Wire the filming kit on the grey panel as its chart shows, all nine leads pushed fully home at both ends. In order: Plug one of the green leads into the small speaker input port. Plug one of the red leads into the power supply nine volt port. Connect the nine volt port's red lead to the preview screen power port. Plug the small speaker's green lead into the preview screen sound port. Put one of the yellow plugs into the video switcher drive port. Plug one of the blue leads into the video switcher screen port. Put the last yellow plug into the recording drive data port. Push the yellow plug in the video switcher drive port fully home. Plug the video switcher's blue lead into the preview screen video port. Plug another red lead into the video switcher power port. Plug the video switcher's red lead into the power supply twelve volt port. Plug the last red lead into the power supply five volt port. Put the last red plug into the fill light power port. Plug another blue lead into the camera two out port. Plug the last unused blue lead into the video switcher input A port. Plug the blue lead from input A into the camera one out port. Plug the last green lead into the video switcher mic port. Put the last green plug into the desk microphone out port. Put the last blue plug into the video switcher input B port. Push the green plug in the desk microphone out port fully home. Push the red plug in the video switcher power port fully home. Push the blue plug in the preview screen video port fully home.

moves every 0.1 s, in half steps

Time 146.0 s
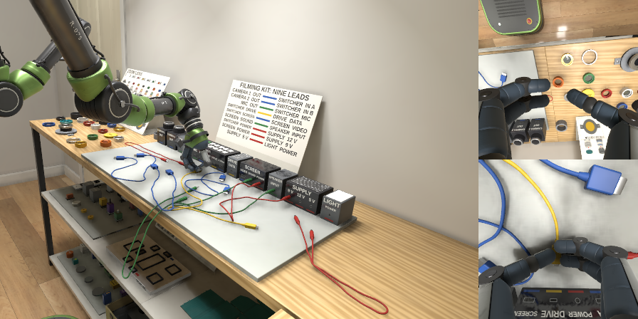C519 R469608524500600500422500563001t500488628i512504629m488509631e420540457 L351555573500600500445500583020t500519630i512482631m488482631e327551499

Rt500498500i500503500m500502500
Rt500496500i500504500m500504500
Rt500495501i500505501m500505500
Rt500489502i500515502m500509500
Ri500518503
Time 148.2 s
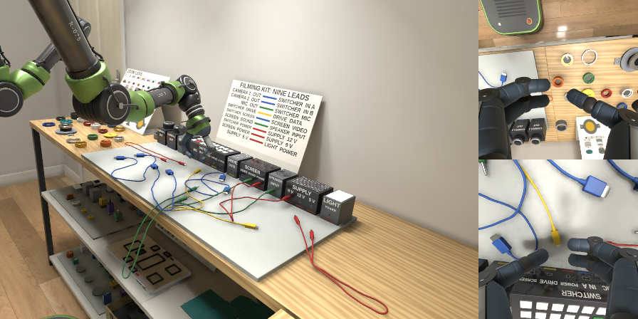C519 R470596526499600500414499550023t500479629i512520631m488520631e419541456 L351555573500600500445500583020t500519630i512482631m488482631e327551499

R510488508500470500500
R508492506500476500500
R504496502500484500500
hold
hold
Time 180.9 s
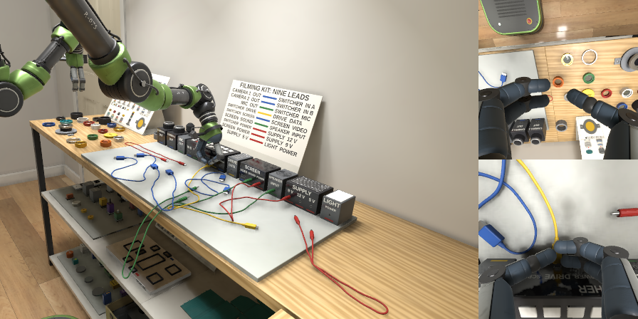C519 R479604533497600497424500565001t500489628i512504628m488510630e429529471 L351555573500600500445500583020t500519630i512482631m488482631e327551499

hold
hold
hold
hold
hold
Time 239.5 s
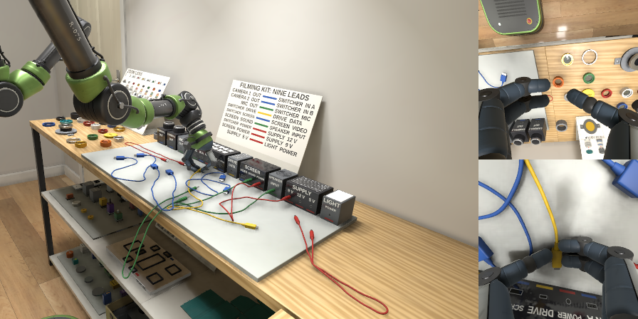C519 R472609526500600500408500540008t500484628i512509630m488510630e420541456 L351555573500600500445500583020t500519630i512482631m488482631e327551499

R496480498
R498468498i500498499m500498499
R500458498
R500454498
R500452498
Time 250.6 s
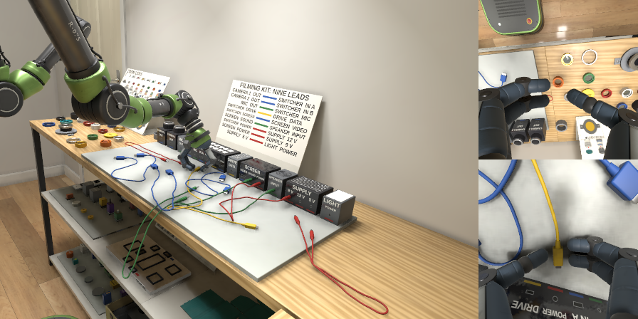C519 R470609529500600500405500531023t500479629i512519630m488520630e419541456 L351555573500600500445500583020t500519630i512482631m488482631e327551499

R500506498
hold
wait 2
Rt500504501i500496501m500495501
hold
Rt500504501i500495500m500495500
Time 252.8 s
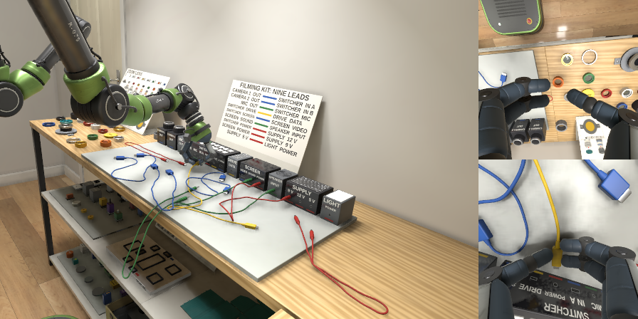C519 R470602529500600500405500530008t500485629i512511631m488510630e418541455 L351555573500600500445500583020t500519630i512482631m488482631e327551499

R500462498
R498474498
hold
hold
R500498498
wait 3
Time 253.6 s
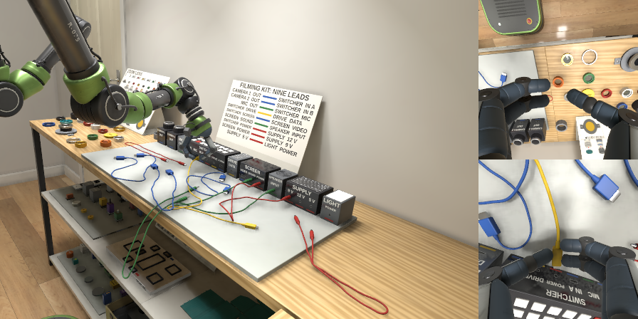C519 R470599529500600499405500530009t500485629i512511631m488510631e418541455 L351555573500600500445500583020t500519630i512482631m488482631e327551499

R502500498500504498500
R504502498502510498500
R508506498502518498500
R510510496502524498500
R514512497502530496500
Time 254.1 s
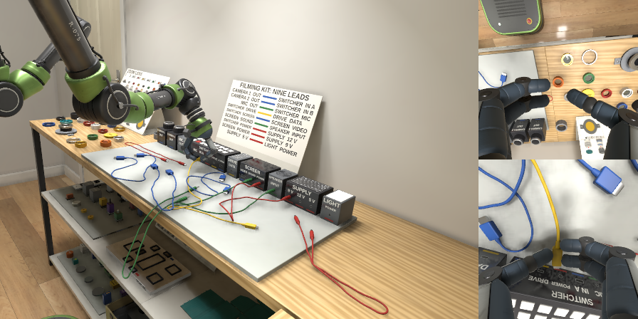C519 R472600529501600500408501539009t500485629i512511631m488510631e419541456 L351555573500600500445500583020t500519630i512482631m488482631e327551499

R516514497504534494500
R518514499504536494500
R518514501504534496500
R518514503502526496500
R518514509502518498500
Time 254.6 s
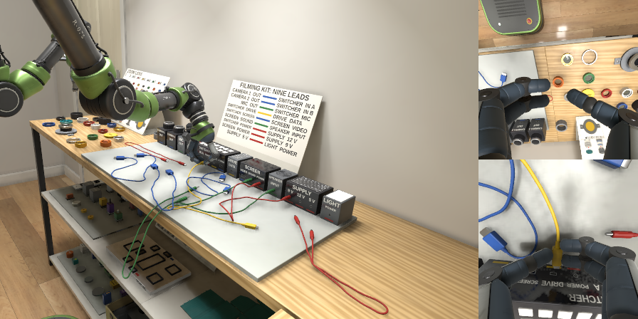C519 R475603529504600502418502558009t500485629i512511631m488510631e422538460 L351555573500600500445500583020t500519630i512482631m488482631e327551499

R518512511
R516510513500506500500
R514506511
R512504508
R508500506
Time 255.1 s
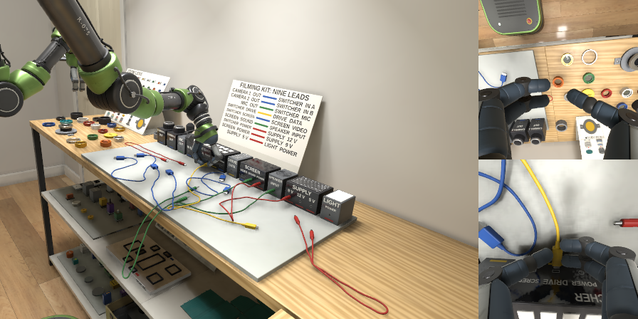C519 R478605532504600502421502561009t500485629i512511631m488510631e424535464 L351555573500600500445500583020t500519630i512482631m488482631e327551499

hold
hold
hold
R500498498500500508500
R502496498499502516500
R502496500499502516500
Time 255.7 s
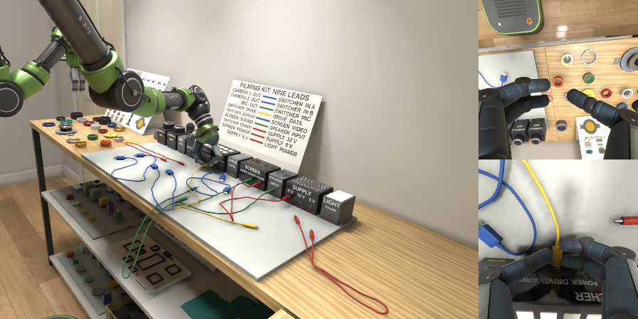C519 R478605532502600501421500561009t500485629i512511631m488510631e426534466 L351555573500600500445500583020t500519630i512482631m488482631e327551499

R504496500
R502498500
R504498502502500502500
R504498502504500504500
R504498502506500506500
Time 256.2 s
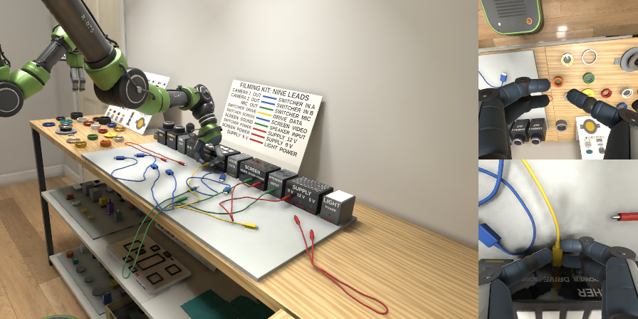C519 R479605533496600502421496561009t500485629i512511631m488510631e428532467 L351555573500600500445500583020t500519630i512482631m488482631e327551499

R504498500500500500500
R502498502492500492500
R502498502494500494500
R502498502502500502500t500503498m500498498
Ri500497499m500497498
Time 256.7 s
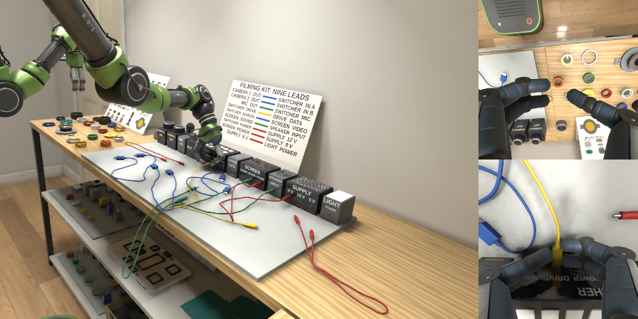C519 R479605533497600501421497561008t500485629i512511631m488510631e428531468 L351555573500600500445500583020t500519630i512482631m488482631e327551499

hold
Rm500497499
hold
hold
R504498502t500505498i500495498m500495498
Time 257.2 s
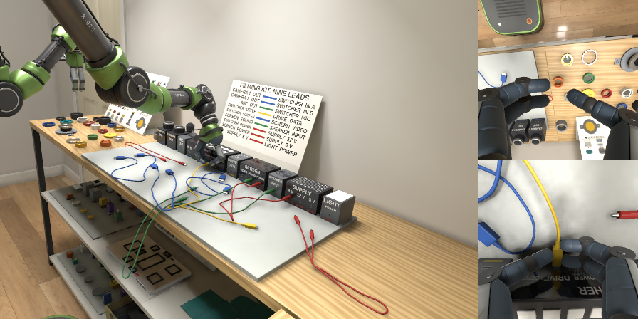C519 R479605533495600502421494561008t500485629i512511631m488510631e428531467 L351555573500600500445500583020t500519630i512482631m488482631e327551499

Rt500509495i500493496m500493496
R506496504504500502500i500492496m500492496
R508496504506500504500t500509495
R510496506504500502500
R512496508
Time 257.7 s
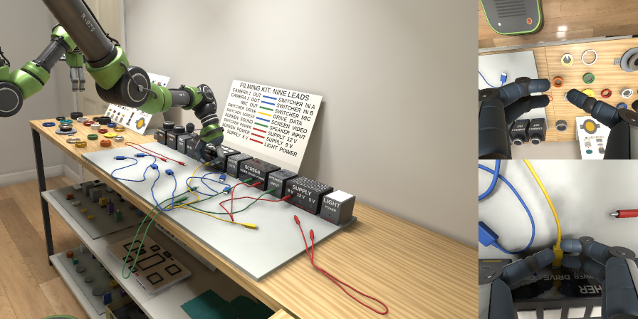C519 R480605533493600504421492561006t500487628i512511631m488510631e429531467 L351555573500600500445500583020t500519630i512482631m488482631e327551499

R512496510504500502500
R514494511508500504500
R516494513506500502500
R518494513502500498500
R514494511500500498500
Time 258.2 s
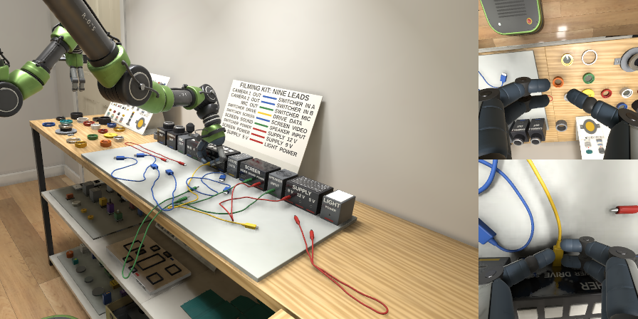C519 R480605534491599505421490561006t500488628i512511631m488510631e430530468 L351555573500600500445500583020t500519630i512482631m488482631e327551499

R514494513504500500500
R514494513504502500500
R514494511500502498500
R508494506
R504494502
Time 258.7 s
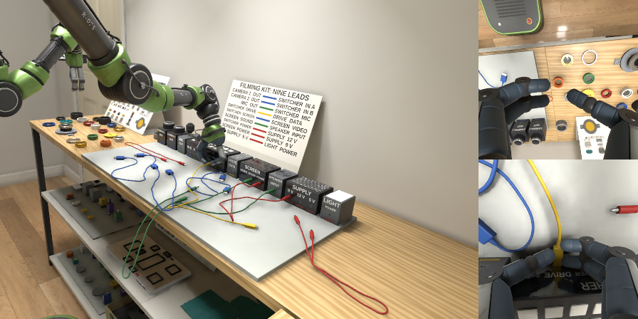C519 R480605534492600505421490561006t500488628i512511631m488510631e430530469 L351555573500600500445500583020t500519630i512482631m488482631e327551499

R500496498
R498496496
hold
hold
hold
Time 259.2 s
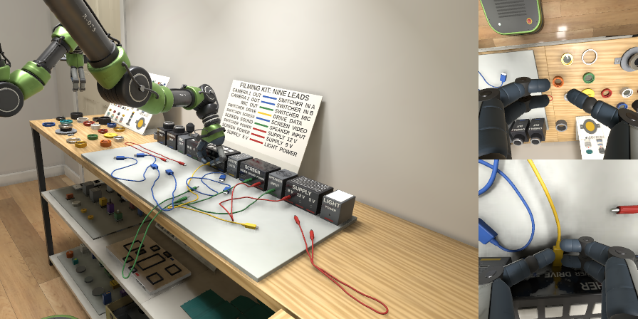C519 R480605534493600505422491561006t500487628i512510631m488510631e429531467 L351555573500600500445500583020t500519630i512482631m488482631e327551499

hold
Rt500507496i500493496m500493496
Rt500502499i500499498m500499498
R500498498t500496501i500505499m500505499
Rt500494502i500507500m500507500
Rt500494502i500507500m500507500
Rt500496501m500504500
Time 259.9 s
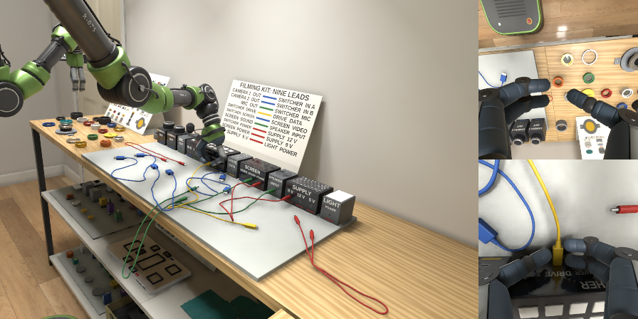C519 R481604534493600505422491561017t500482630i512516631m488517631e429531467 L351555573500600500445500583020t500519630i512482631m488482631e327551499

Ri500502500
hold
hold
R492482492t500501500
R485466483
R473450469
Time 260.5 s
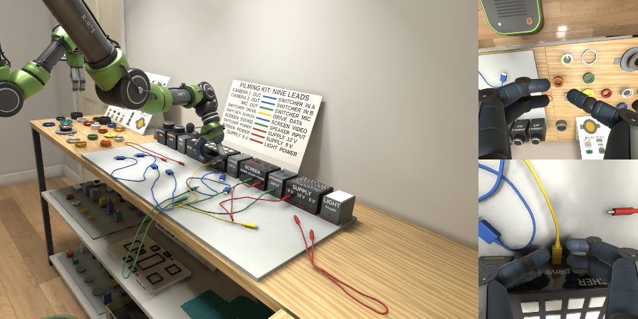C519 R479602533493600505422491561020t500481630i512518631m488518631e429532466 L351555573500600500445500583020t500519630i512482631m488482631e327551499

R464442455
R467432431500498500500
R475424409498496498500
R488418387498494498500
R497416372498494498500
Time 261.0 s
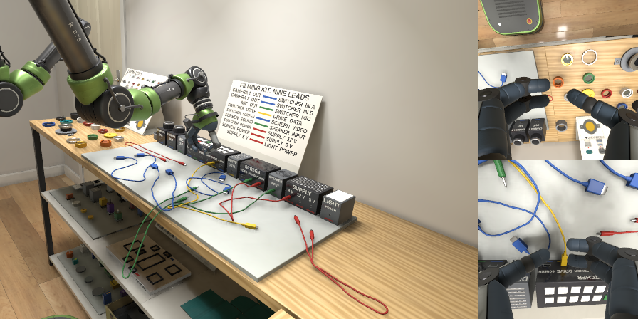C519 R475588518494600505420492560020t500481630i512518631m488518631e422541453 L351555573500600500445500583020t500519630i512482631m488482631e327551499

R503416360500492496500
R507420354500492494500
R509422352500490492500
R510426350498490492500
R510428348498492492500
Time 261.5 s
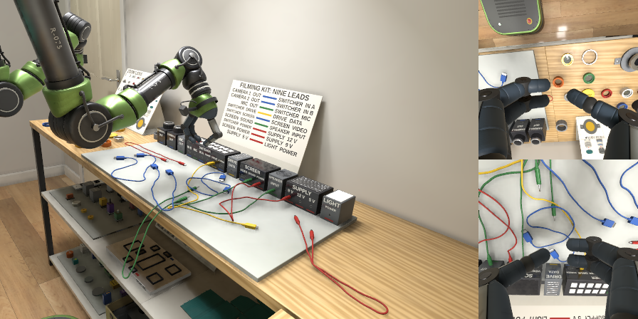C519 R476573491498600506417495555020t500481630i512518631m488518631e415549435 L351555573500600500445500583020t500519630i512482631m488482631e327551499

R508430348498494494500
R508434350496496494500
R507438352
R509446360494502496500
R509454370494504498500
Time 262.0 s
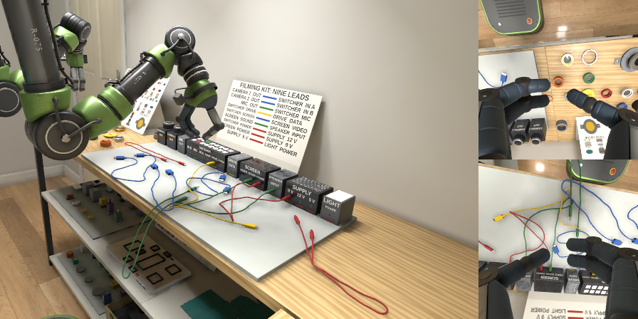C519 R478561463501600505415498553020t500481630i512518631m488518631e408551422 L351555573500600500445500583020t500519630i512482631m488482631e327551499

R508462384494506498500
R506468396494508500500
R503474412494508502500
R503480426494508502500
R500486442
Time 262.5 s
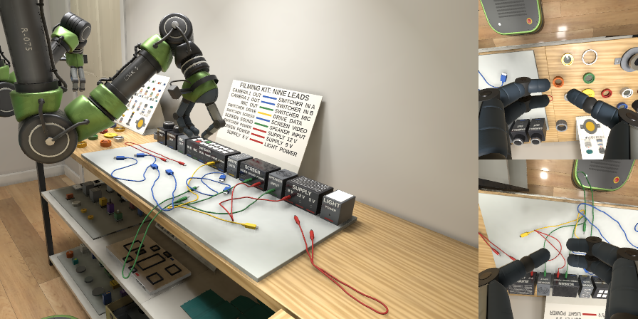C519 R479555444501600502418500557020t500481630i512518631m488518631e405551419 L351555573500600500445500583020t500519630i512482631m488482631e327551499

R500490456496504502500
R499492472
hold
hold
hold
R498500498
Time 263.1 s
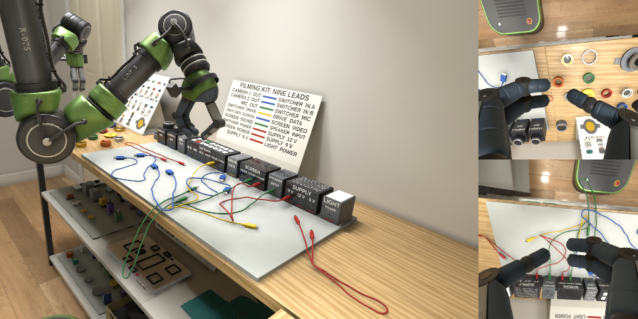C519 R479554440500600500419500558020t500481630i512518631m488518631e405551418 L351555573500600500445500583020t500519630i512482631m488482631e327551499

hold
B500499500
B500495500
B500486500
B500475500
B500465500
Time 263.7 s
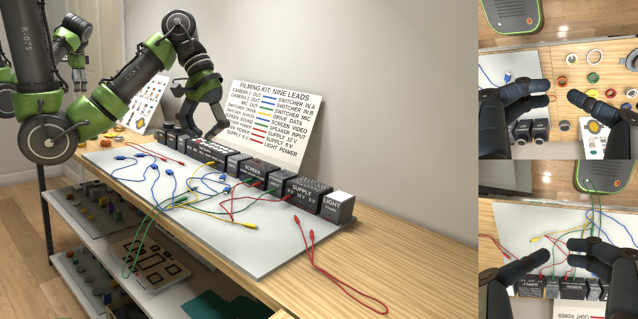C519 R483554436500600500419500558020t500481630i512518631m488518631e409551414 L355555569500600499445501583020t500519630i512482631m488482631e330551496

B501456500
B501448500
B501441500
B500436500
B501433500
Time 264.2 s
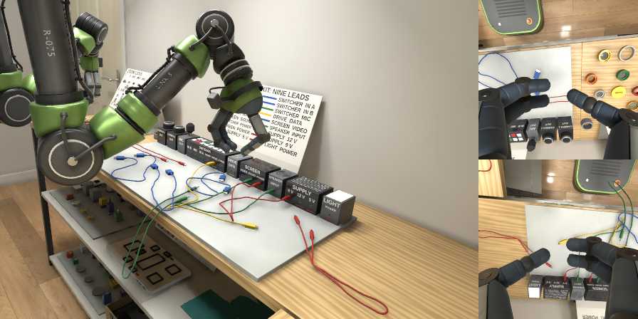C519 R504554415500600500419500558020t500481630i512518631m488518631e428551395 L376555547500600500445500583020t500519630i512482631m488482631e349551476

B501432500
B501431500
B500432500
B501436500
R498498498 B501441500
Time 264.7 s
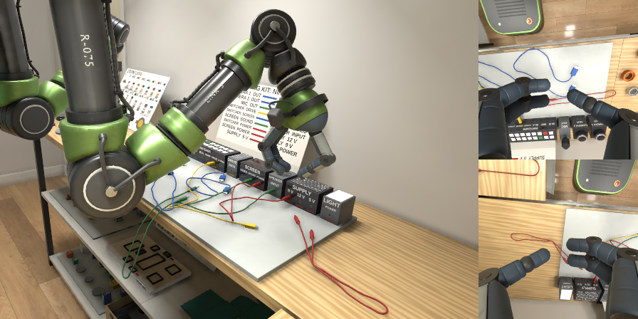C519 R529554389500600500419500558020t500481630i512518631m488518631e452551370 L401554522500600500445500583020t500519630i512482631m488482631e374551451

B501447500
B500455500
B500464500
B500474500
B500484500
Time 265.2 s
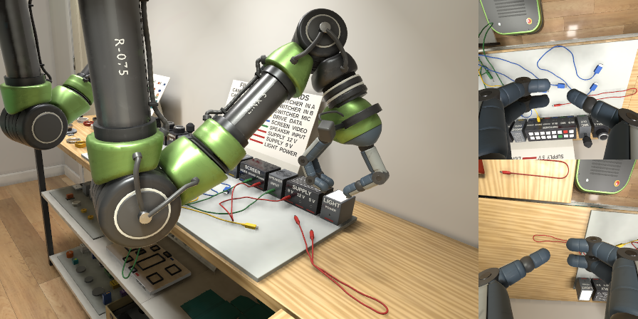C519 R543554375500600500419500558020t500481630i512518631m488518631e467551355 L414554508500600500445500583020t500519630i512482631m488482631e389551436

hold
hold
hold
hold
hold
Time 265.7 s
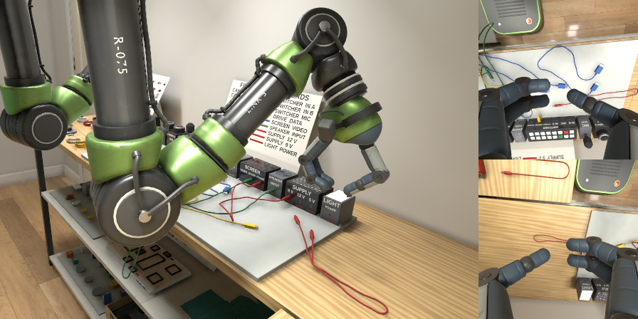C519 R542554376500600500419500558020t500481630i512518631m488518631e468551354 L414555509500600500445500583020t500519630i512482631m488482631e390551435

hold
L508500496504492494500t500506500i500494500m500494500
L516504499506484488500i500493500m500493500
L526508501511476478500t500505500
L534512501515468473500
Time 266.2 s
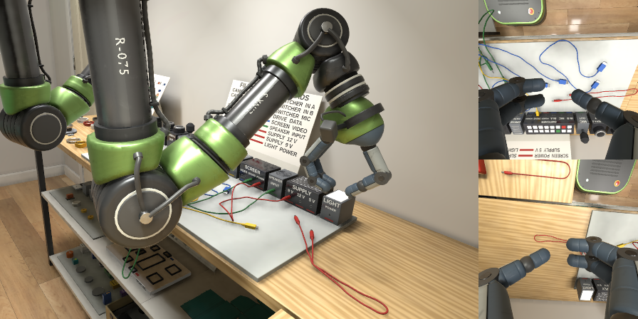C519 R543554375500600500419500558020t500481630i512518631m488518631e468551354 L417556508506600504438501578033t500525630i512476631m488476631e389551434

L544514500517458465500
L552518500518450459500
L556520498514444452500
L556524498512442450500
L556526496508440448500
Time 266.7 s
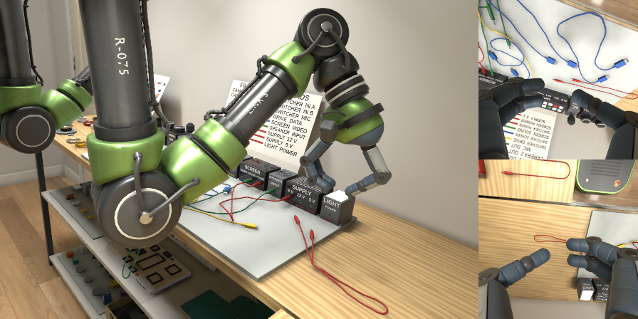C519 R543554375500600500419500558020t500481630i512518631m488518631e468551354 L428559509530593520417515554034t500526630i512475631m488475631e386551429

L554528496504438448500
L554528496500438446500
L552528496496436446500
L552526498492436448500
L550524498488436448500
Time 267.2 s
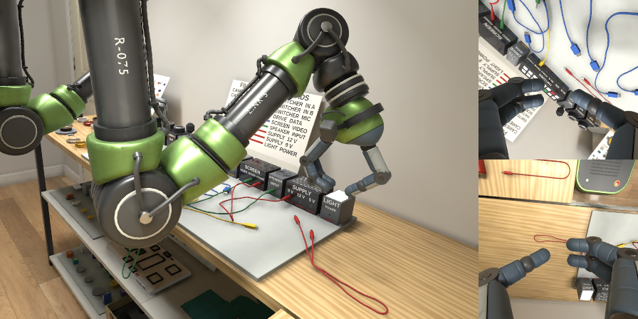C519 R543554375500600500419500558020t500481630i512518631m488518631e468551354 L440565509549579536413546516034t500526630i512475631m488475631e382551424

L550524498484436449500
L550524500482436451500
L550522500478434453500
L550522502474434455500
L548520502472432457500
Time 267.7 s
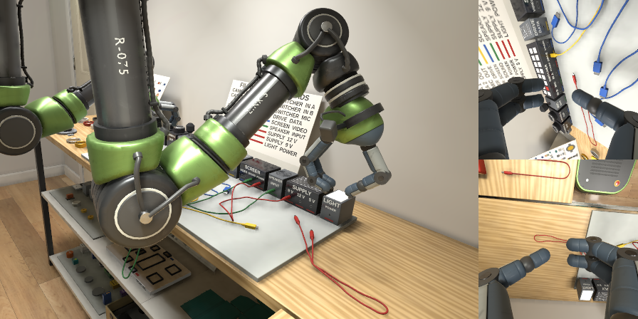C519 R543554375500600500419500558020t500481630i512518631m488518631e468551354 L450569509553569549434570473034t500526630i512475631m488475631e382551424

L548522502467434461500
L548522502463434465500
L548524500461434467500
L548524500457434472500
L548524498455434476500
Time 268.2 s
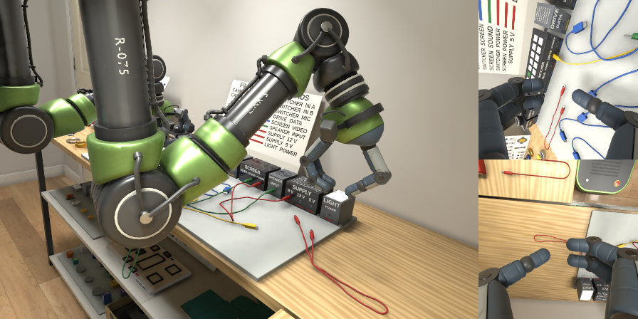C519 R543554375500600500419500558020t500481630i512518631m488518631e468551354 L460574510545570555472570434034t500526630i512475631m488475631e386551429

L548524498453434480500
L548526498451434484500
L550526498450434488500
L552526498448434492500
L552526498448436496500
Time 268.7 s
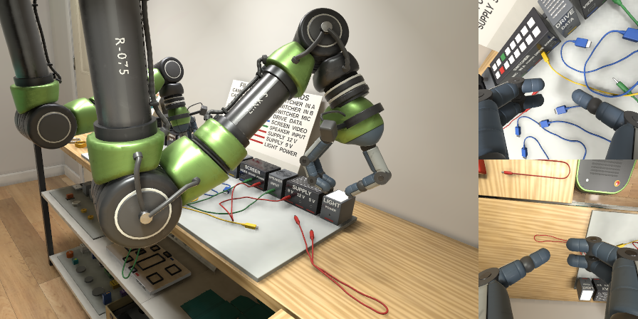C519 R543554375500600500419500558020t500481630i512518631m488518631e468551354 L470579510529584546513544411034t500526630i512475631m488475631e394551438

L552528498448436500500
L554528500450436502500
L556530500452434504500
L556532502454434506500
L556534502458436506500
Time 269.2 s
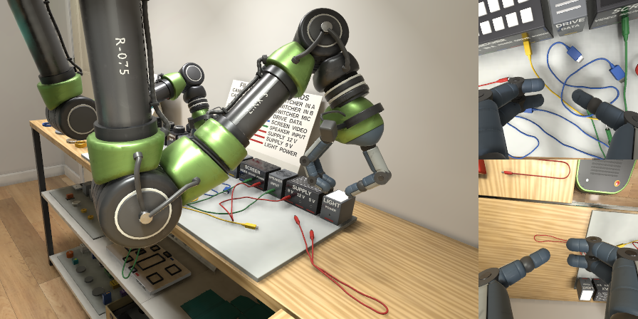C519 R543554375500600500419500558020t500481630i512518631m488518631e468551354 L480586509510596525552516416034t500526630i512475631m488475631e405548449

L552534504462438505500
L548532504468444505500
L542530504474448503500
L538526501478456503500
L532524501482462501500
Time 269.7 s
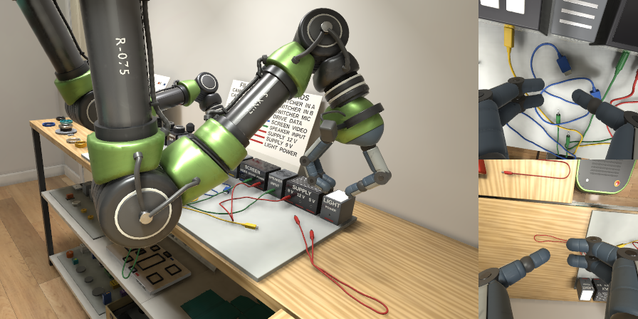C519 R543554375500600500419500558020t500481630i512518631m488518631e468551354 L489592510501600506578503438034t500526630i512475631m488475631e413545456

L526520501486470501500
L520514501490476500500
L514510501492482500500
hold
hold
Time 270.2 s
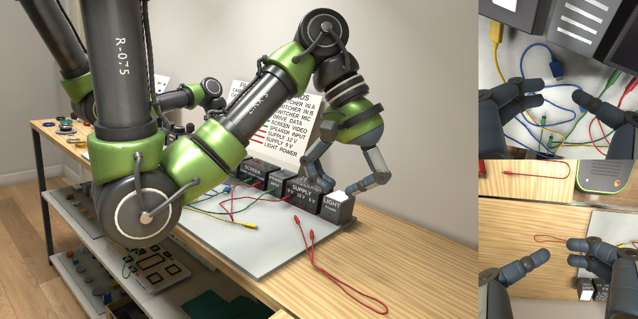C519 R543554375500600500419500558020t500481630i512518631m488518631e468551354 L493595510500600500586500449034t500526630i512475631m488475631e416543458

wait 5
L498498500
hold
hold
L500508506
L500520510
L501532516500498500500
L503542520
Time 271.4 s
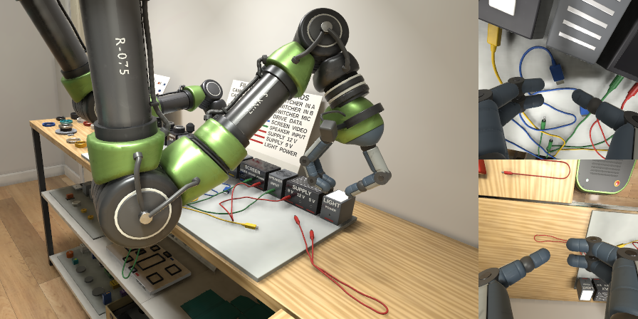C519 R543554375500600500419500558020t500481630i512518631m488518631e468551354 L493598511500600499586500450034t500526630i512475631m488475631e416543459

L503546520502498500500
L501550516
L500546510
L498540506
L498530502
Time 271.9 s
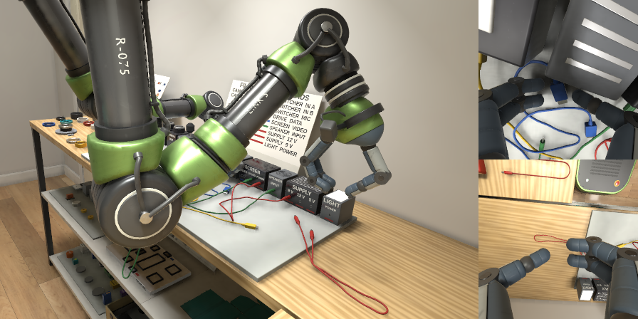C519 R543554375500600500419500558020t500481630i512518631m488518631e468551354 L494607515500600500587500450034t500526630i512475631m488475631e418541462

L498522500
L498514498
hold
hold
Lt500502501
hold
